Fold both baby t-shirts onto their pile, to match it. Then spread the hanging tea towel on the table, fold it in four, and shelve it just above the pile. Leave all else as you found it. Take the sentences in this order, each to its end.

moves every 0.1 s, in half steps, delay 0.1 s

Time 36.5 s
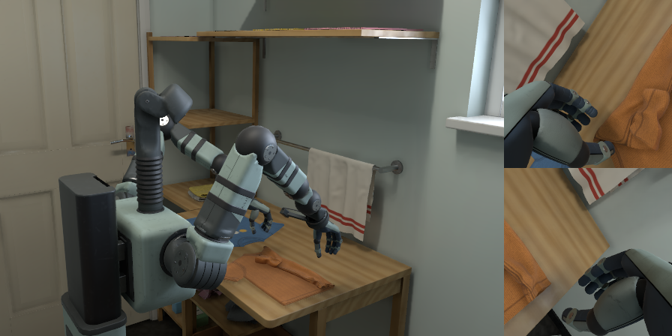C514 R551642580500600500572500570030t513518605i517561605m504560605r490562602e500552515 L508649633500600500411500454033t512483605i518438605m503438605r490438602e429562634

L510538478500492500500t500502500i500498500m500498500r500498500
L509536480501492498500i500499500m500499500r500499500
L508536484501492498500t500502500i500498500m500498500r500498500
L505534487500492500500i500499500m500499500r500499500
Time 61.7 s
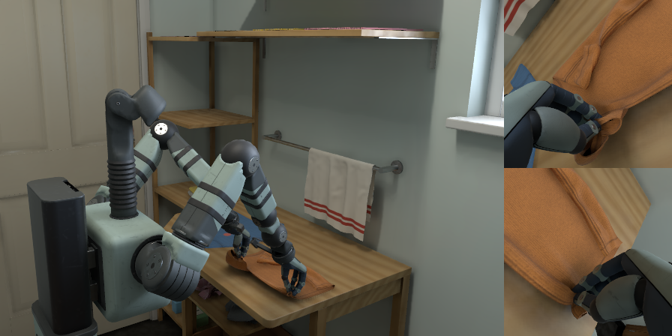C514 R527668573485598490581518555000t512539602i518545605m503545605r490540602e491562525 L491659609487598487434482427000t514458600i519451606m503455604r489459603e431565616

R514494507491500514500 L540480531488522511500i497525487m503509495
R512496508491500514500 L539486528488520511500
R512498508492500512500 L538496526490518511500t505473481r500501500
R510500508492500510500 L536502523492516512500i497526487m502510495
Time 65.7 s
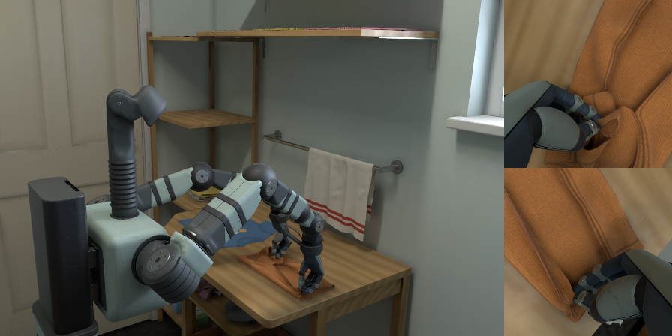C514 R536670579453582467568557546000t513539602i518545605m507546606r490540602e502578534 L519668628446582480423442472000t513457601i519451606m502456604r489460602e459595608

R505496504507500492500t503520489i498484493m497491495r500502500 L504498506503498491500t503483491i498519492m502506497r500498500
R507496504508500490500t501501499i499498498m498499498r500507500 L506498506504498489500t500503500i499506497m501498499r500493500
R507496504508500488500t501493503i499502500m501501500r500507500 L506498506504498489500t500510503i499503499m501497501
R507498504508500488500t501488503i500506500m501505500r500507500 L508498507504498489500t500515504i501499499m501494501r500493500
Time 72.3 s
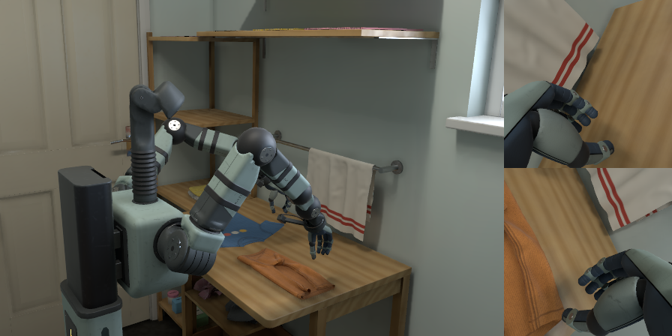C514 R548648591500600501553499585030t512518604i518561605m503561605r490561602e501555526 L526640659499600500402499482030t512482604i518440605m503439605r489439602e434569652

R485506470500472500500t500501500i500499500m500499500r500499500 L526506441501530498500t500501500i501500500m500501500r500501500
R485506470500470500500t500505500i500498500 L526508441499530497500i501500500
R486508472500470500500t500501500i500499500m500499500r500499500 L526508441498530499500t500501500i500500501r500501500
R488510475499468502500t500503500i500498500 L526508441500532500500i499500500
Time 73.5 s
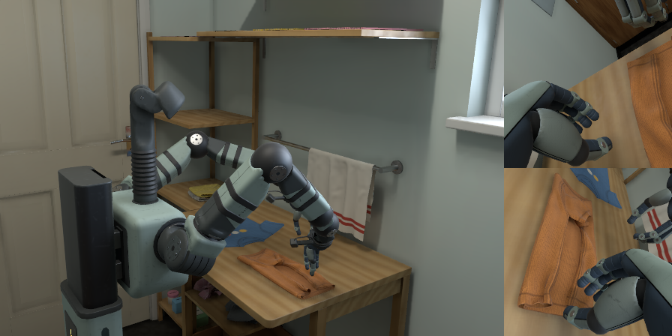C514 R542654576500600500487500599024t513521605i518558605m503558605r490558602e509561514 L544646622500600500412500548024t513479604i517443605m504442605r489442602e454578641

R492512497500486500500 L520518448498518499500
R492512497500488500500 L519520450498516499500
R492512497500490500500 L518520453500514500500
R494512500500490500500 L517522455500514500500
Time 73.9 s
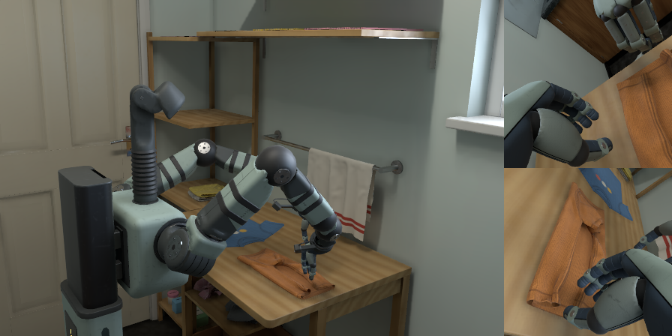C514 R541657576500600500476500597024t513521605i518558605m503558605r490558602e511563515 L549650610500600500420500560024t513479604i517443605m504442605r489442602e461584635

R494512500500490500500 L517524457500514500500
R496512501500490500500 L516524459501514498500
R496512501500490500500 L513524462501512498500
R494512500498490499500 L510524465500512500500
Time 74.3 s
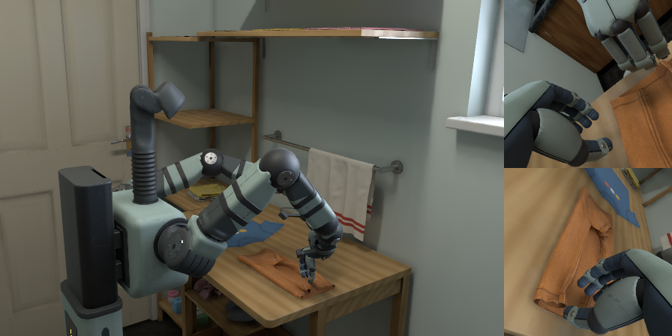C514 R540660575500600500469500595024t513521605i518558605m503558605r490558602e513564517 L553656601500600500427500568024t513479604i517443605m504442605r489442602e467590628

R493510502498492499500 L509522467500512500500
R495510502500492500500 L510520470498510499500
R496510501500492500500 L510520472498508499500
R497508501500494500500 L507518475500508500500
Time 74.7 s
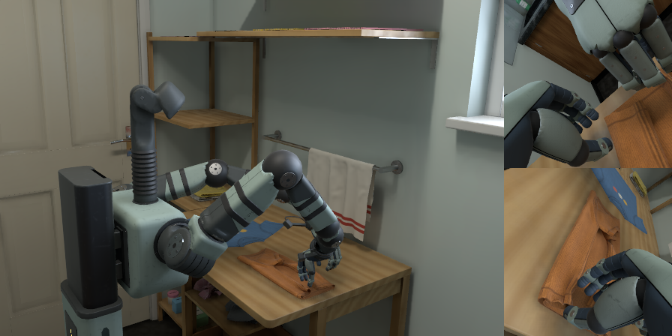C514 R540662576500600500462500593024t513521605i518558605m503558605r490558602e515566519 L556661594500600500433500574024t513479604i517443605m504442605r489442602e471598623

R497506503500496500500 L505514480501508498500
R496504501 L500506487
R496500501500498500500 L498502495
L496498501500500500500
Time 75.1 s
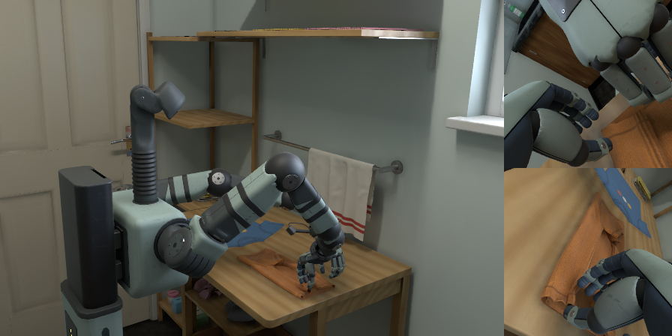C514 R539664576500600500459500591024t513521605i518558605m503558605r490558602e516567520 L558664589500600500437500578024t513479604i517443605m504442605r489442602e473603619

hold
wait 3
L495498502
R497498501
L497498503
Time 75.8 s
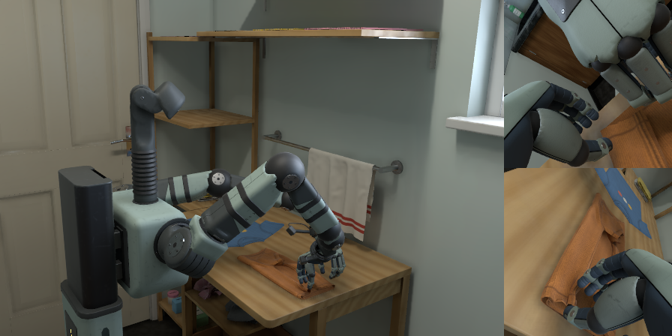C514 R539664576500600500459500591024t513521605i518558605m503558605r490558602e516567520 L558664589500600500437500578024t513479604i517443605m504442605r489442602e473603619

hold
L496500501
hold
R496500501 L496500501
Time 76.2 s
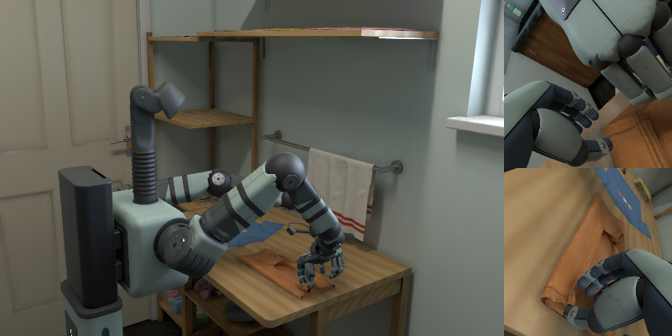C514 R539664576500600500459500591024t513521605i518558605m503558605r490558602e516567520 L558664590500600500437500578024t513479604i517443605m504442605r489442602e473603619

R492504504 L496504499
R492508506 L495506496
R492508504 L495508496
R492508504501500498500 L495508496
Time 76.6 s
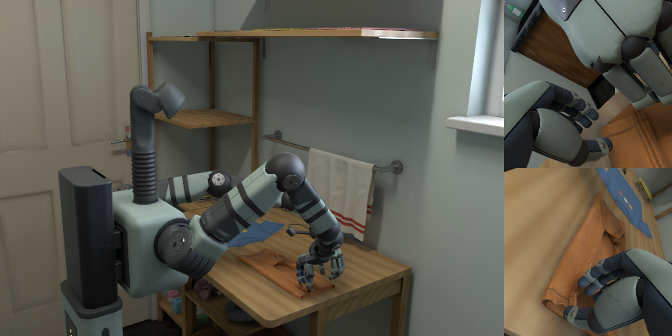C514 R539665577500600500459500591024t513521605i518558605m503558605r490558602e516567521 L558665589500600500437500578024t513479604i517443605m504442605r489442602e473604619

R492510504 L495510496
R492510504 L495510496
R495510502 L496510499
R496508501 L498508499
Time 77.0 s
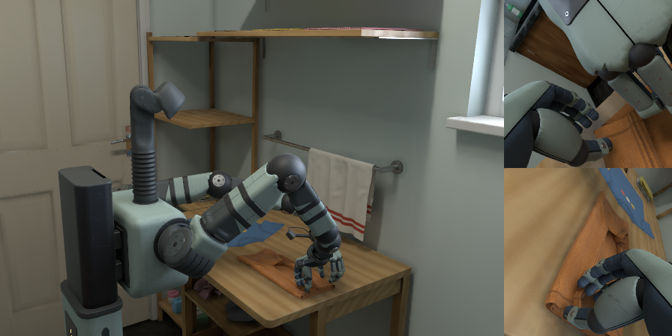C514 R538667577500600500459500591024t513521605i518558605m503558605r490558602e517568522 L558668588500600500437500578024t513479604i517443605m504442605r489442602e473605618

R496508501 L496508501
R496510499 L496510501
R498512499 L496510501
R498510499 L496510499
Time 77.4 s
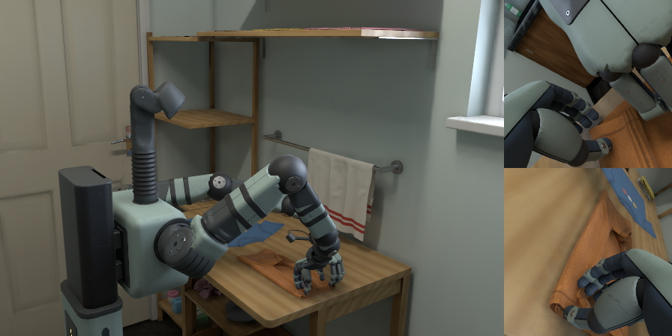C514 R537670577500600500459500591024t513521605i518558605m503558605r490558602e518569522 L558670589500600500437500577024t513479604i517443605m504442605r489442602e474606618

R497510501 L496510499
R497510501 L496510501
R498510499 L496510501
R498498499 L496498501
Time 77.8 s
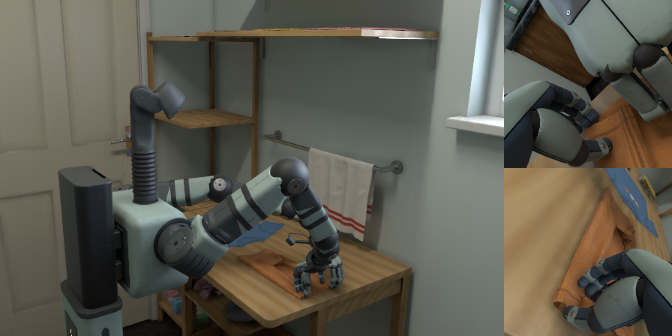C514 R537672578500600500459500591024t513521605i518557605m504557605r490558602e519571523 L558672588500600500437500577024t513479604i517443605m504442605r489442602e474608618

Rm500501501
L497496501
hold
hold
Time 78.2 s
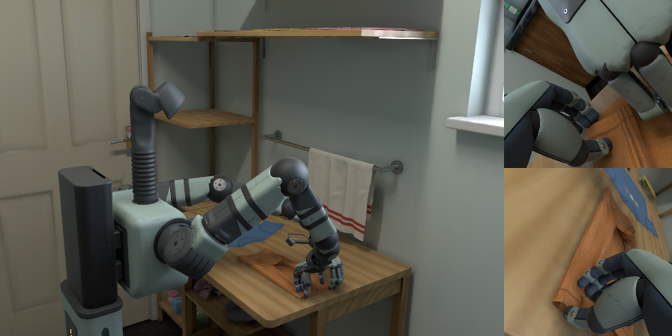C514 R537672578500600500459500591024t513521605i518558605m504557605r490558602e519571523 L558672588500600500437500577024t512479604i517443605m504442605r489442602e474608618

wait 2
Rm499501501
R498502499 L496500501
L496502501
Rm500501501 L497504501
R497504501 L498506499
L496506499
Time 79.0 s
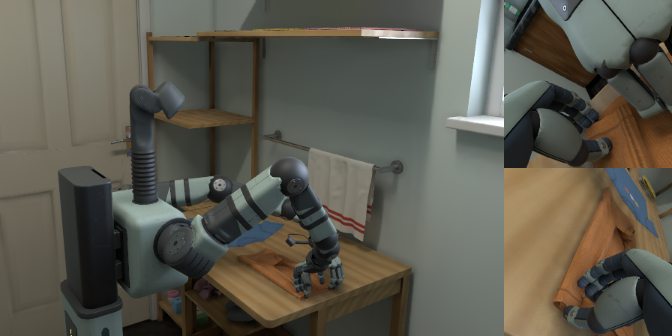C514 R537672577500600500459500591024t513521605i518558605m503557605r490558602e519571523 L558673588500600500437500577024t513479604i517443605m504442605r489442602e474608618

Rm501500500r500498500 L496506501i500501500r500502500
Rt500506499i500498500m500498500r500495500 L495504502t501493499i500504499m500502500r500506500
R499504502t501514497i500493499m500496499r500494500 L494504504t501484496i500510498m500505499r500506500
R497502503t502523492i499488497m500493498 L492506504t503473490i500516495m500508497r500505500
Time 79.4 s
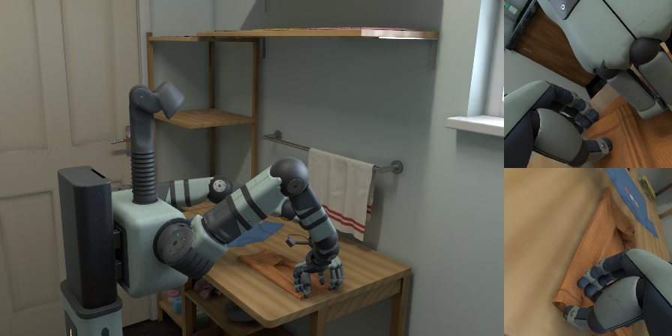C514 R537672578500600501459500591022t513522604i518557605m503556605r490556602e519571523 L558673589500600500437500577023t513478604i517444605m504443605r489444602e474608618

R497502503t504531485i499482493m500490496r500496500 L492504504t504466483i499520492m500511496r500503500
R497504501t503523488r500497500 Lt503476487m500509497r500503500
R497502501t503518490i500486494m500493498r500497500 L494502504t504477487i500516493m500508497r500503500
R497502503t503517491i500487495 L494502506t504479489r500504500
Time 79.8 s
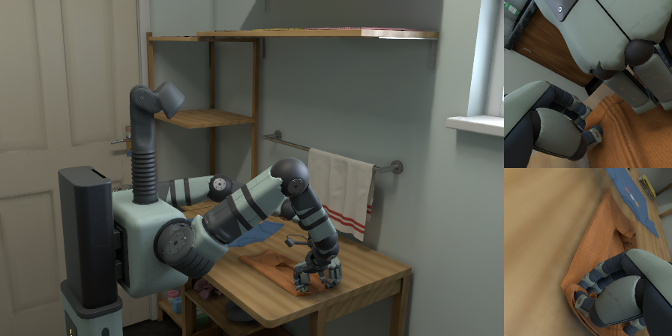C514 R537673578500600500459500591000t513539600i517549603m503550603r490551602e520571524 L557674589500600500437500578000t512464600i515452603m503450603r489449602e474607619

Rt504521488i499483493m501492498r500498500 L494502506t505477486i501518492m501508497
R497502503t503520488r500497500 L492504504t502478487i496517493r500503500
R497502503t504523486i499481492m501492497r500497500 L492504504t503475485i495518492m501510497r500503500
R497504503 L494504506t503475485i497519491
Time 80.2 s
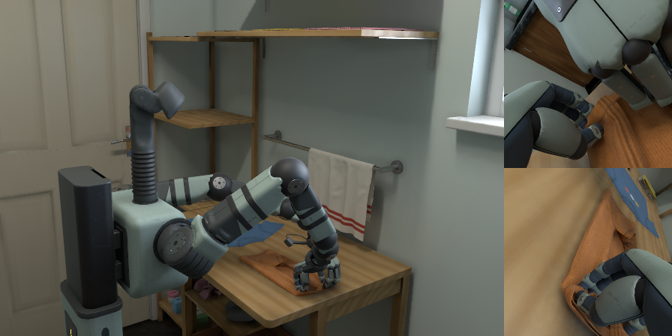C514 R537672579500600500459500591000t513540600i515550604m503547603r490548602e520571524 L557674590500600500437500578000t514463601i519452604m504450603r489453602e473607620

R497504503t505524485i502479491m501491497r500498500 L494504506500500500500t503473483i496520490m500511496
R497504503t504524484i500478489m501491496r500498500 L492506506t503472483i496521490r500502500
R497504503t504525484m501491496 Lt504472482m500511495
Ri500477489m500490496r500498500 L494506504i498523489m501512495
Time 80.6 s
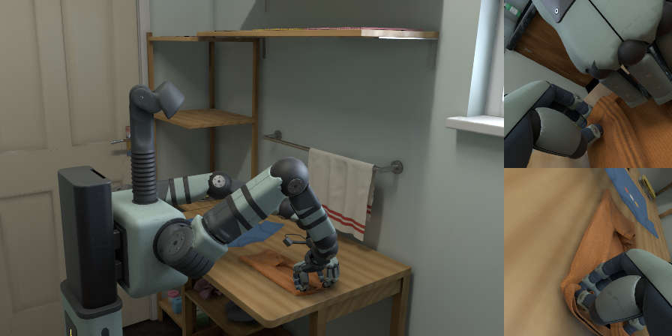C514 R536672579500600501459500591000t514541600i517550605m504546604r490545602e520571524 L556673590501600500437501578000t514462601i518451605m503451604r489455602e473606621

R496504501 Lr500501500
Lt505472482i498524488
Rt504525483r500499500 L497504503r500501500
Ri499476488m502491496r500499500 Lt505471481
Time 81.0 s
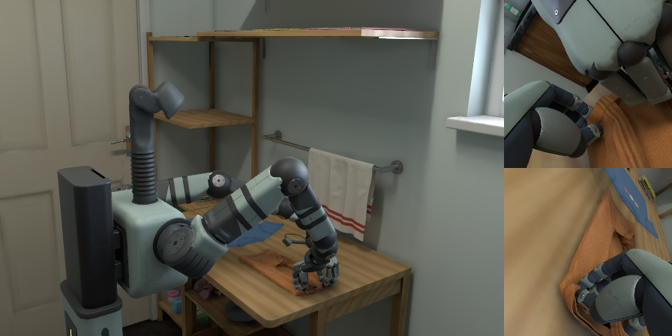C514 R536672580500600501459499591000t514542600i517549605m502544603r490543602e520571524 L556673591501600500437501578000t514462601i518451605m503451605r489457603e473605622

Lm501512495
hold
Rt504526483r500499500 Li498524488r500501500
L495506502
R498500499498500499500 L495502502m502512494
R497492501t504526482m502491495 L494492504500500500500
R495484502496500499500i498475488r500499500 L494482504498500499500t505470480
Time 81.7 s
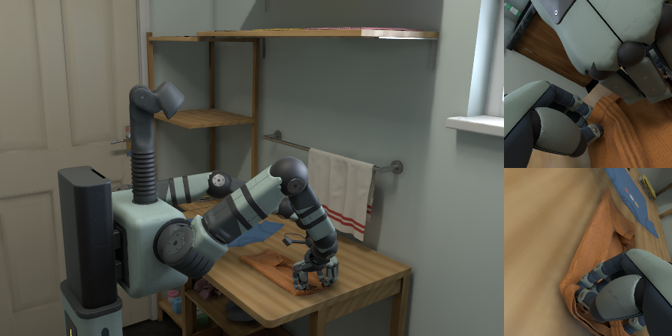C514 R536672580500600500459500591000t514542600i518549605m502544604r490542602e519571525 L556673591500600500437500578000t514462602i518452605m504452605r489458603e473605622

R494474504494500498500 L494470504497500497500i498524487
R492466506495500496500 L492464506497500497500
R491462508497500497500m501490495 L490460509497500497500
R490462509494500498500t504526482 L490460509495500496500
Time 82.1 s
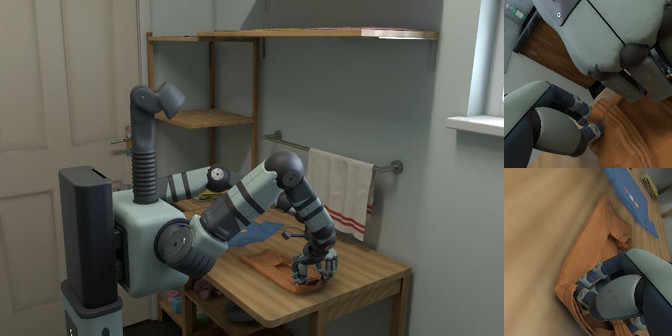C514 R535667580502600497459504591000t515542600i519549606m503544604r490541602e516567525 L555667592502600498437503578000t514462602i518452606m505452605r489458603e471601624

R490462511494500498500 L489458513
R488458517492500497500 L486458516495498496500
R484454522492500497500t504526482i497474487r500499500 L481454523493498496500
R479452531493500496500 L476452528491500495500
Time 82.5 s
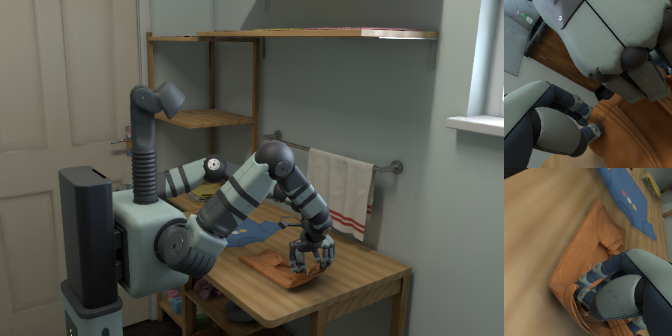C514 R534658583503600492459509591000t515543600i519549606m502541603r490541602e510562526 L553659595505600494437507577000t514462602i518452606m505452605r489458603e468594628

R474452538491502495500 L473450535492502493500
R471454541491500495500m502492496 L470456538492500493500
R471462543491500497500t504527481 L469462540492500493500
R469470542492500497500 L469468540493500496500
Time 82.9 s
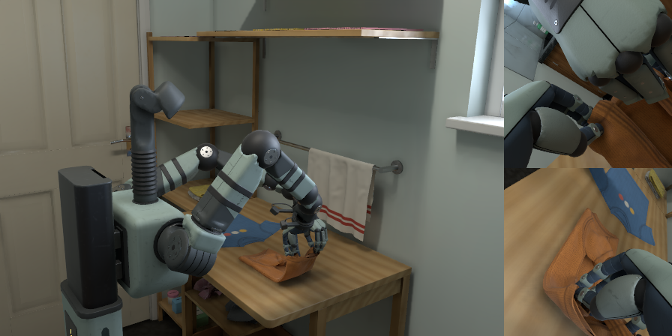C514 R528649591507599486459516590000t515543601i518550606m503542604r490540602e503557530 L548649602510599488437515576000t514462601i518451606m506452605r489458603e462587637

R471476543493500496500 L469474540493500496500
R471480541493500496500i497473486m501491495 L469480540493500496500
R471482541492500497500 L469484540493500496500
R472486539494500498500r500499500 L472486539495500496500
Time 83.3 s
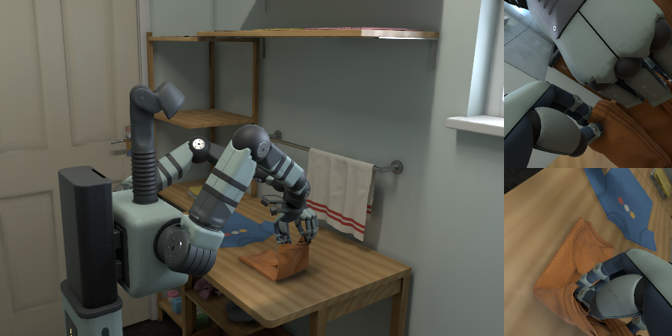C514 R523644599509597480460522589000t515544601i519550607m504542604r490540602e497554537 L542644611513598483438521575000t514462601i518451606m506452605r489458603e454583646

R475490536494500498500 L473488535495500496500
R476492532495500496500 L474492531495502496500
R480494529497500497500 L478494528497500497500
R484496522496500499500 L481496523497500497500
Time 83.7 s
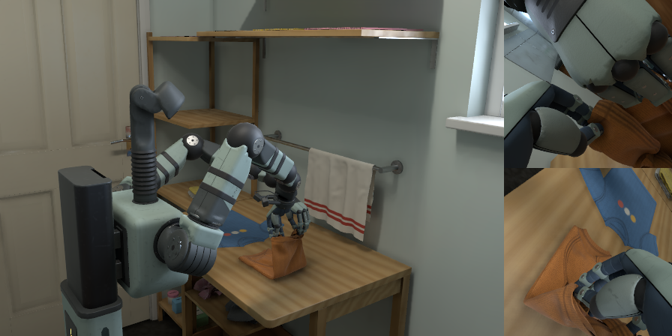C514 R518642607511596475461527588000t516544601i520550607m504542604r490539602e494554543 L537642618516597480439526575000t514462601i518451606m506452605r489458603e448582653

R490498511498500499500
hold
hold
hold
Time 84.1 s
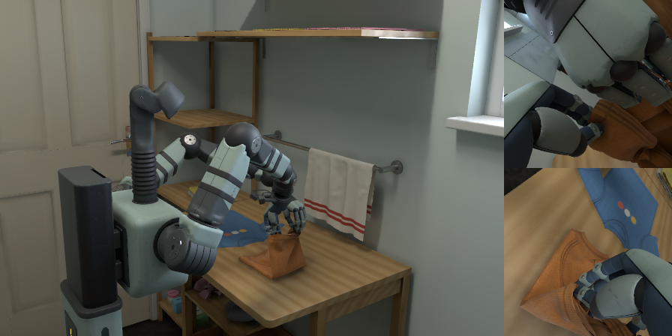C514 R516642609512596474461528588000t516544601i520550607m504542604r490539602e492555545 L535642620517596479439527574000t514462601i518451606m506452605r489458603e445582655

hold
hold
R499500497 L501500498
hold
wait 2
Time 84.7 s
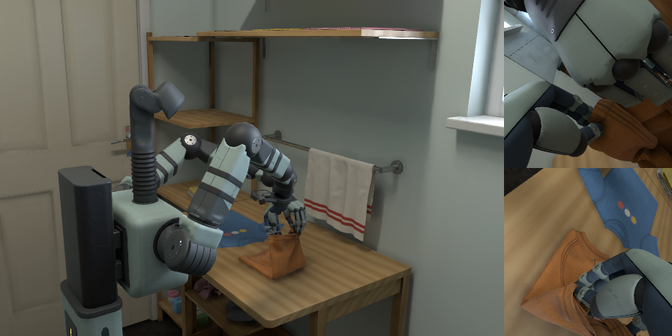C514 R516642609512596474461528588000t516544601i520550607m504542604r490539602e492555545 L536642620517596479439527574000t514462601i518451606m506452605r489458603e446582655

hold
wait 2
Re517506493
Re534510480
R499500497e545516473
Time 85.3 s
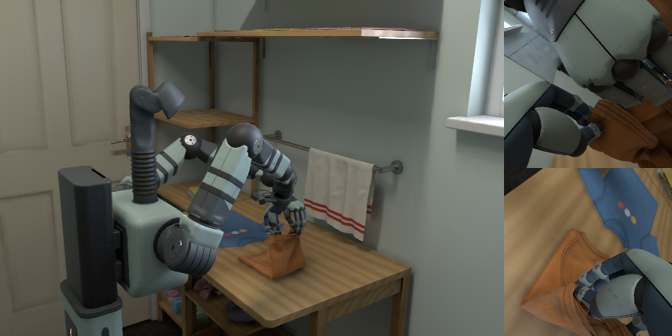C514 R516642609512596474461528588000t516544601i520550607m504542604r490539602e493555544 L536642620517596479439527574000t514462601i518451606m506452605r489458603e446582655

Re547520474
Re548524478
R498500499498500499500e546526482
Re545530486
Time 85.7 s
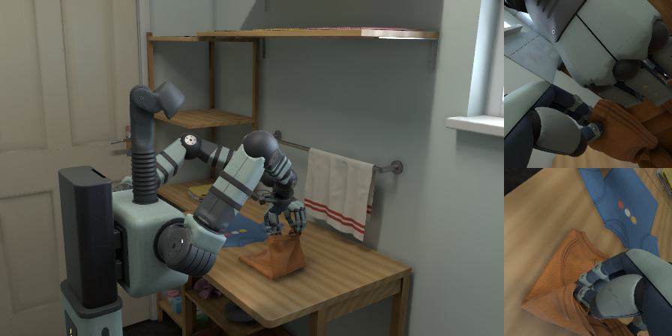C514 R516642609511596475461528588000t516544601i520550607m504542604r490539602e503558538 L536642620517596479439527574000t514462601i518451606m506452605r489458603e446582655

Re544532488
Re543536492
R496500499e540536495
R492500504498500499500e525526507 L492500506
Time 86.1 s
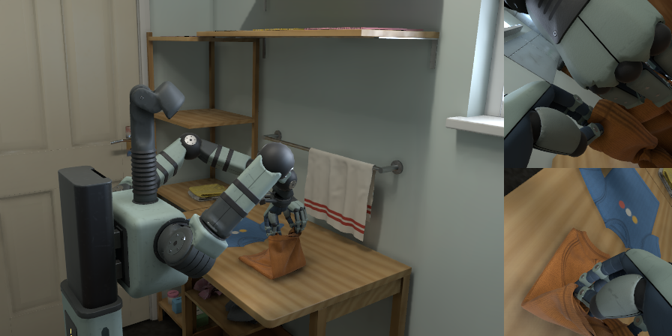C514 R516642609511596474461528588000t516544601i520550607m504542604r490539602e512565535 L536642620517596479439527574000t514462601i518451606m506452605r489458603e446582655

R487500513496500499500 L485500512499500497500
R481502519497498497500 L481502519497500497500e483512524
R478504522497498497500 L478504522495500496500e481514525
R476506526495500496500 L476506526495500496500e479514524
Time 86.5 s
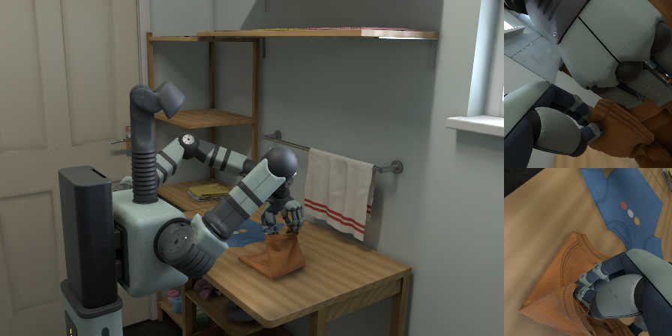C514 R514642612513595473461530587000t516544601i520550607m504542604r490539602e514567537 L533642623518596477439529574000t514462601i518451606m506452605r489458603e443582657

R476508526494500498500 L476508526495500496500e480512523
R476510526494500498500 L474512527495500496500
R478512528494500498500 L474512527495500496500
R476514528495500496500 L476514528494500494500t504471481
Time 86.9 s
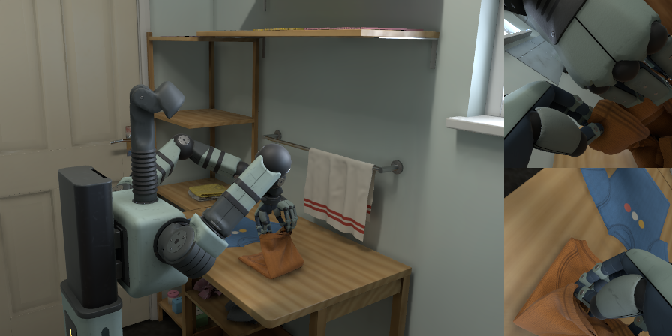C514 R509645617514594468461535585000t516544601i520550607m504542604r490539602e511568545 L529644629522594474440534573000t514462601i518451606m506452605r489458603e438584662

R476514528495500496500 L478516528494500494500
R478516528495500496500 L476518528495500496500
R480522529494500498500 L478520528495500496500
R480526529492500497500 L478526528495500496500
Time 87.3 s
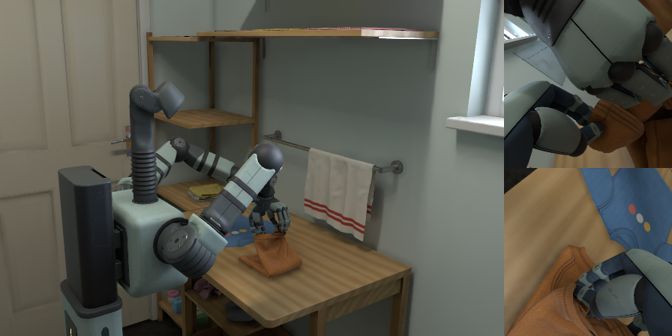C514 R504648624516592464462539584000t516544601i520550607m504542604r490539602e507569554 L524648635525592470442539571000t514462601i518451606m506452605r489458603e434587667

R480528527493500496500 L480530527493500496500
R481528525495500496500 L481528523494500494500i498525487
R485528520495500496500 L482528521496500494500
R486528516495500496500 L485526518495500496500m499513494
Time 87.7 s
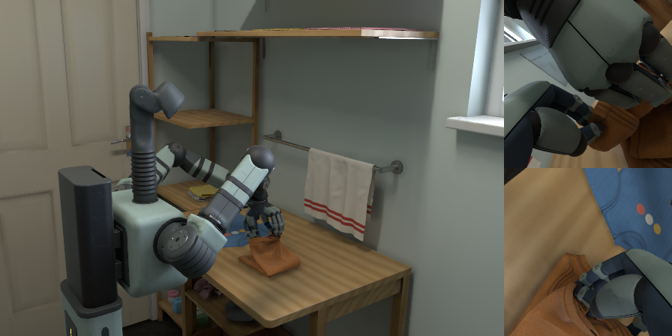C514 R500654630518590460463544582000t516544601i520550607m504542604r490539602e502573564 L520654641529590466443544569000t514462601i518451606m506452605r489458603e430593671

R487526514495500496500 L487526514495500496500
R489524513494500498500 L487526513495500496500
R490522511494500498500 L490522511495500496500r500501500
R490520509494500498500 L492520510495500496500m498513493
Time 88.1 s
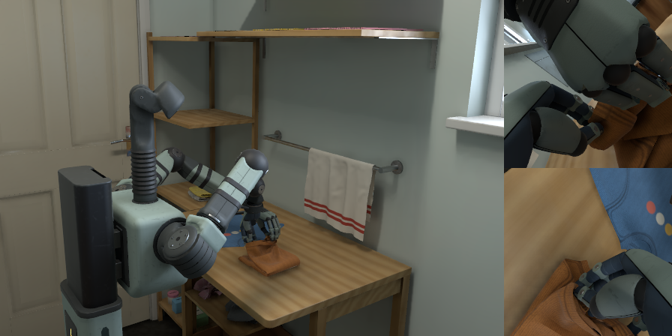C514 R498660633520587456464549580000t516544601i520550607m504542604r490539602e498577571 L517660645531587463444549568000t514461601i518451606m506452606r489458603e428598674

R493520508495500496500 L493518508495500496500
R494518504497500497500 L494518504497500497500
R495514502496500499500e496524518 L495516502497500497500t504471480i498526487m500513493
R497508501 L496508501
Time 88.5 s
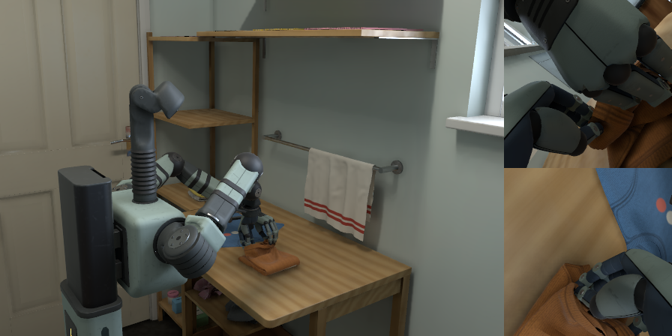C514 R497664635521585452465552578000t516544601i520550607m504542604r490539602e495580576 L516664647533585460446552566000t514461601i518451606m504452605r489459603e427603676

L498502499
hold
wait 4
R501500496 L501498496
hold
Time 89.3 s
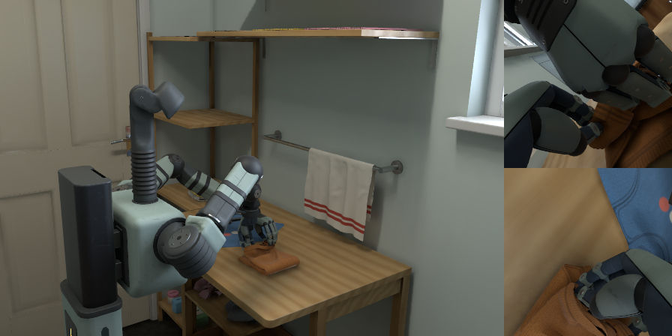C514 R496665636521585452465553577000t516544601i520550607m504542604r490539602e495582577 L516665647534585459446553566000t514461601i518451606m505452605r489459603e427605676

hold
R499498496
hold
R498498499t502525483i496474487r500501500 L496500499502500501500t504472482i498525487
R494500506506500502500t500514492i497481492m500496497r500504500 L495500502505500504500t502482491i499518492m499508496r500497500
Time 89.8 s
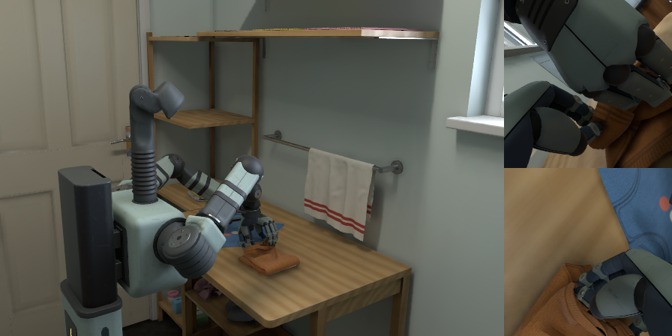C514 R497665635521585452465553577000t516544601i520550607m504542604r490539602e495582577 L516665647534585459446553566000t514461601i518451606m505452605r489459603e428605676

R490500509509500503500t497497501i498492497m499502500r500507500 L491498508509500505500t499500501i499506498m498502499r500493500
R490498509509500503500t497485504i498500499m499508501r500511500 L491498508508500507500t498510503i499499499m498498500r500494499
R489498509509500503500t496486504i498496498m499506501r500506500 L492498506508500507500i498500499m499499499r500494500
R490498509511500504500t496481504i498499498m500509501r500506500 L492500506508500507500t498513501i499495499m500495499r500493500
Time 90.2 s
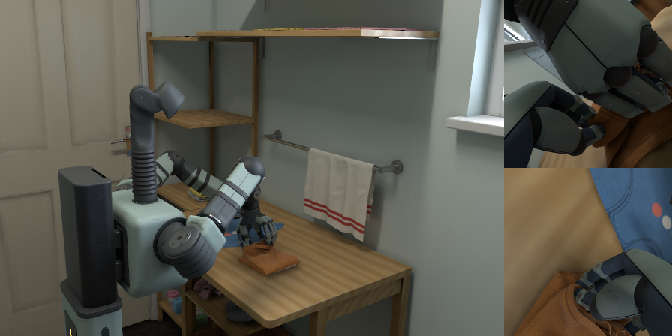C514 R495665638520588457464548580000t515537603i518551606m503546605r490547602e497583576 L515665649530588464444547568003t513466604i518452605m503451605r489453602e427602675

R491498508511500506500t498492501i499500499m500503500r500502500 L494498506508502507500t499505501i500498500m500499500r500497500
R492500506511500506500t500495500i500505500m500504500r500505500 L494498506510502508500t500505500i500496500m500496500r500495500
R494500506511500504500t500500499i500503500m500501500r500502500 L494496506510500508500t500501500
R494498504509500503500t500497500i501505501m500504501r500505500 L494498506508500507500t500504500i500494500m500494500r500494500
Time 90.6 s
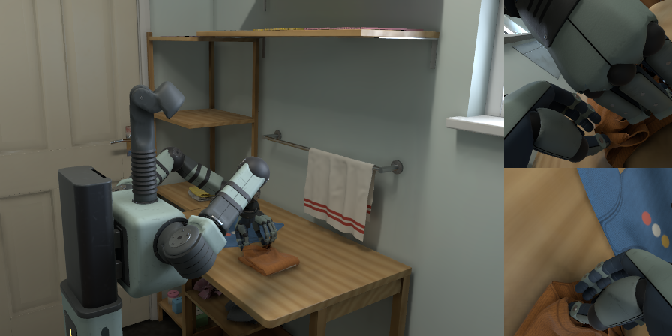C514 R493665640517591463463541583012t512526605i517550605m503551605r490551602e500583574 L513665651526591469442541571014t512474605i518448605m503448605r489449602e428598674

R493498502509500505500t500498500i500503500m500502500r500503500 L494498506508500507500t500501500i500498500m500498500r500498500
R496498501511500506500t500495500i500505500m500505500r500506500 L494498504508500507500t500504500i500496500m500496500r500496500
R496498499511500504500t500498500i500502500m500502500r500502500 L495496502510500508500t500502500i500498500m500499500r500498500
R497492497513504505500t500496500i500505500m500505500r500504500 L496488505512500508500t500505500i500495500m500495500r500495500
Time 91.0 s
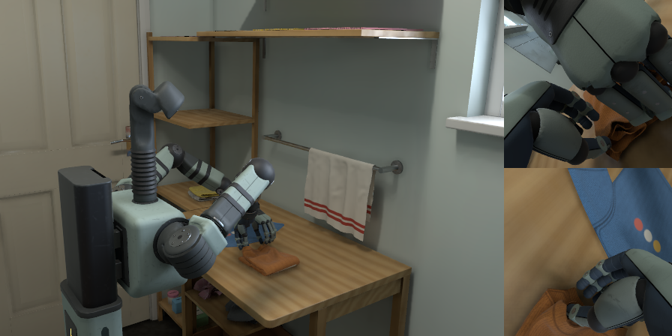C514 R492665642513595470461532586020t512523604i517556605m503556605r490557602e503583572 L512665653520595475440532573021t512477605i518444605m503443605r489443602e428594673

R495484496515506505500t500498500i500502500m500502500r500501500 L496478505512500508500t500502500i500498500m500498500r500498500
R494472494515508505500t501495500i500505500m500505500r500505500 L496470505511500510500t501505500i500496500m500496500r500496500
R492466493515508505500t501498500i500501500m500501500r500502500 L499466504513500511500t501502500i500499500m500499500r500498500
R492464491514508507500t500496500i500504500m500504500r500504500 L499466504513500511500t500504500i500497500m500497500r500497500
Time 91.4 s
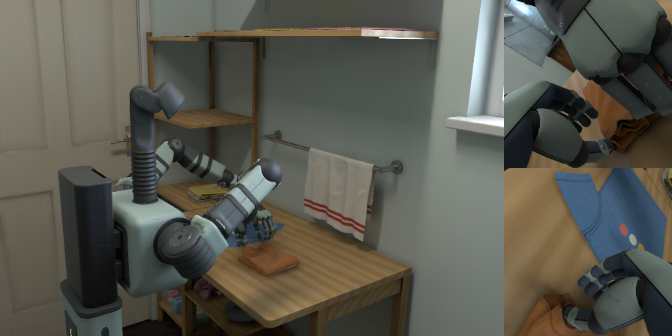C514 R491661642509598480465522591028t512519604i518560605m503560605r490560602e508582567 L511661655514598483438522576029t512481605i518440605m503440605r489439602e429588670

R494466487513510506500t500497500i500502500 L499470502512500508500t500502500
R499466485509514503500 L501474498509500505500
R503466478508518501500e518488466 L499478497505502504500
R508466465508518501500 L499480497
